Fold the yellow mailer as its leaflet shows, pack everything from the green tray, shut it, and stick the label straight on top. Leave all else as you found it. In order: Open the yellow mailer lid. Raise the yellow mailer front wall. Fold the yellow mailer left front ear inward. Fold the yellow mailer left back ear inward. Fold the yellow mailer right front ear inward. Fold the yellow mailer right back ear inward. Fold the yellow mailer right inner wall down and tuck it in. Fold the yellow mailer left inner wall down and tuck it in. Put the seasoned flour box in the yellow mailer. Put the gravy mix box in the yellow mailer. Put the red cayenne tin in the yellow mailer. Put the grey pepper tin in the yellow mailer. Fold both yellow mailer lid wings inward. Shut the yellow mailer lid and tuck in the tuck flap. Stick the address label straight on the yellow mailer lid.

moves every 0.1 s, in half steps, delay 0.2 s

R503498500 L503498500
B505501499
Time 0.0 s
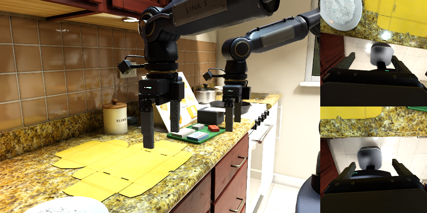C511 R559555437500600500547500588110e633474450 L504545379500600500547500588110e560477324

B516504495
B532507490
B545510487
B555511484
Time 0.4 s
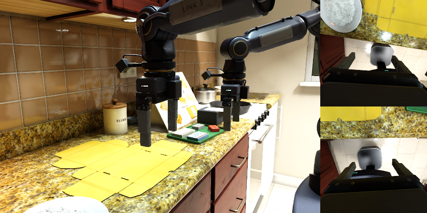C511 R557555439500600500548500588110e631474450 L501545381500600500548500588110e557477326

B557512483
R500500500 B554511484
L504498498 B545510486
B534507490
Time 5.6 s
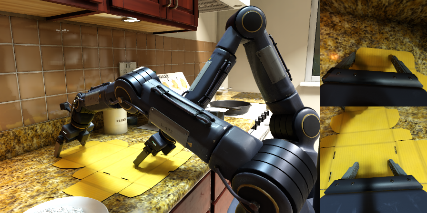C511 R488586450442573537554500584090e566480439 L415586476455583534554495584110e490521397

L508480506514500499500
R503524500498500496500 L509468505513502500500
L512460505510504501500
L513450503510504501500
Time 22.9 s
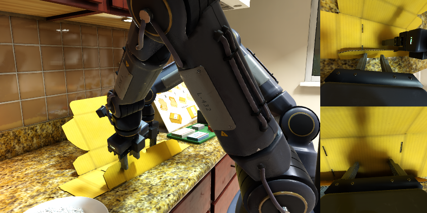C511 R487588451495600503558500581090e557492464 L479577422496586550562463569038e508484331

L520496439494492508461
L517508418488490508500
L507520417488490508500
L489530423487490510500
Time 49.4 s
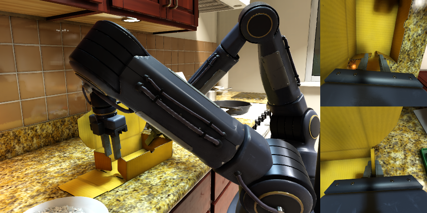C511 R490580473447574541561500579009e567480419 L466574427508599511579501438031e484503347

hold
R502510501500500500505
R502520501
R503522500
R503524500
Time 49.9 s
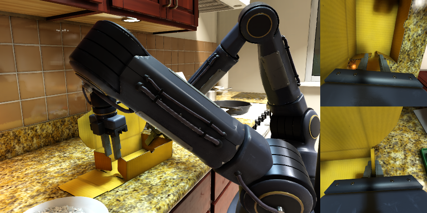C511 R490580473447574541561500579009e567481419 L466574427508599511579501438031e484503347

R502524501498500499505
R502522501
R502520501
hold
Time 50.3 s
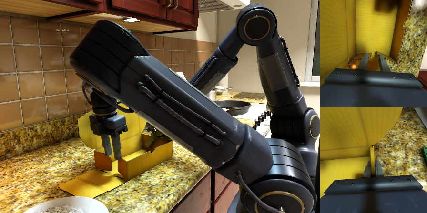C511 R490582473447574541561500579010e565482418 L467574427508599511579501438031e484503347

hold
hold
hold
R502510501501500498490 L495494488
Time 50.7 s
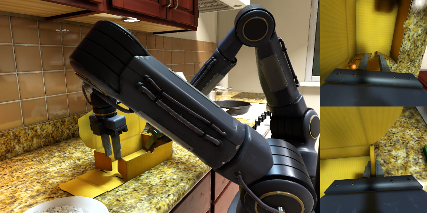C511 R490584473447574540561501579009e564482418 L466574427508599511579501438031e484503347

R501510498 L490472481497498500492
L486460467497490500500
R503508497 L487460463497480500466
L485472459494470501500
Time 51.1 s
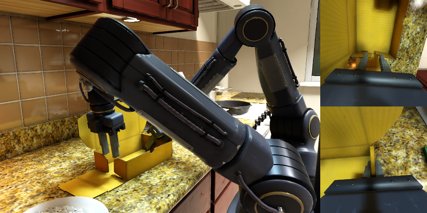C511 R490584473447574541561500579009e564482418 L465571425508599510579500439034e485502346

L485486462494466501500e512488479
L483496465496462499500
L481500466496460499500
L477504468494460501500
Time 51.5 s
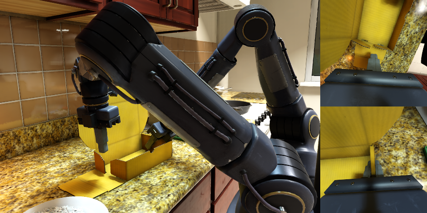C511 R490584473447574541561500579009e564482418 L461566417505599509590499457000e489498341

L476506472494462501500
L474510475494462501500
L474512478496462499500
L474516481496462499500
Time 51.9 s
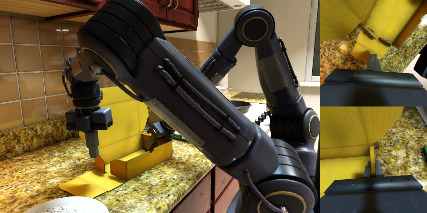C511 R490584473447575541561500579009e564482418 L456568410504600506599497484000e491496339

L473520483494462501500
L472520487494462501500
L472518487496462502500
L473520485496460502500
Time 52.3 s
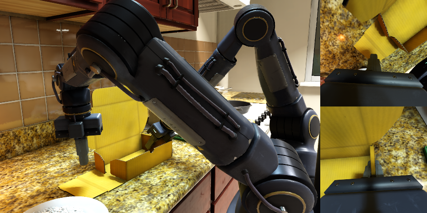C511 R490584473447575541561500579009e564482418 L450571406503600504599497512000e490496339

L473520485494460501500
L472520487496462499500
L470520486496462499500
L470520486494462501500e485518508
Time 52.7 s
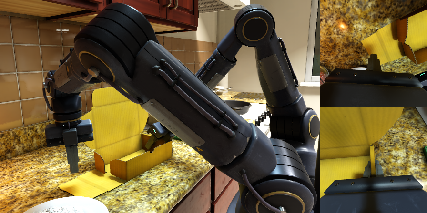C511 R490584473447575541561500579009e564482418 L444576404502600501592498539000e489498341

L472520487494462501500
L467524483496468502500
L466526482497478500500
L475518487499488502500
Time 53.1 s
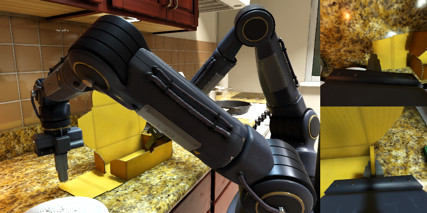C511 R490584473447575541561500579009e565482418 L437580401503600498578499563000e485501344

hold
hold
hold
hold
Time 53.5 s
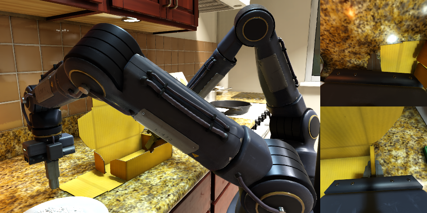C511 R490584473447575541561500579009e565482418 L433583398502600498573500568000e483504344

hold
hold
L503498503
hold
L502498501
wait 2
L505514504
L506528505
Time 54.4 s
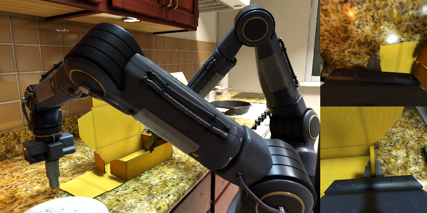C511 R490584473447575541561500579009e565482418 L433583399502600498573500568000e483504345

L506528505
L505516504
L508508506
L509502508
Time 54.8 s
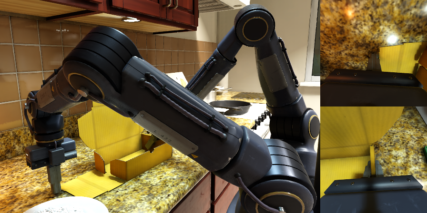C511 R490584473447575541561500579009e565482418 L434587399502600498573500568000e482505345

L512500510
L511498512
hold
hold
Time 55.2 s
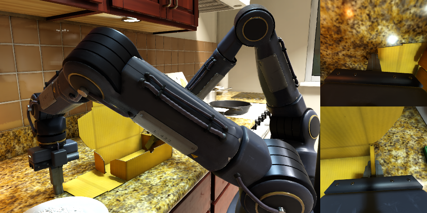C511 R490584473448575541561500579009e565482418 L434588400502600497573501568000e482505346

hold
L508494506509500505500
L508490506517500511500
L508486506524502518500
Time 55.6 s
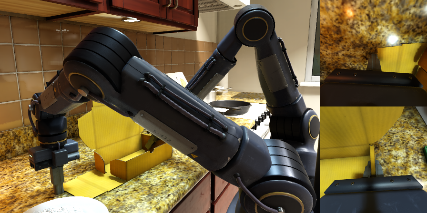C511 R490584473448575541561499579009e565482418 L435588401501600497573501569000e482505346

L506486508529502521500
L506488508532498524500
L506492505533494522500
L507492504528486513500
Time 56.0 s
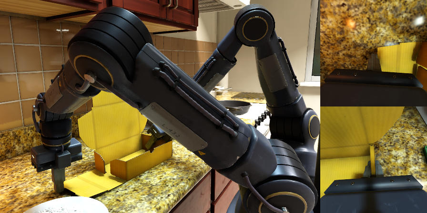C511 R491584473448575541561500579009e565482418 L435586401488598514573500569000e487500338

L507492504524476502500e515492473
L506490505525476492500
L506490505531480487500
L506488505534488487500
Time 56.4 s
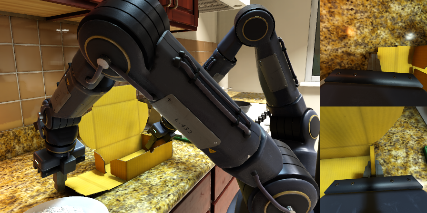C511 R491584473448575541561500579009e565482418 L435585401478593529564491577000e493495331

L506484505536494485500
L506478508533498483500
L508474509529498480500
L511466515528498482500
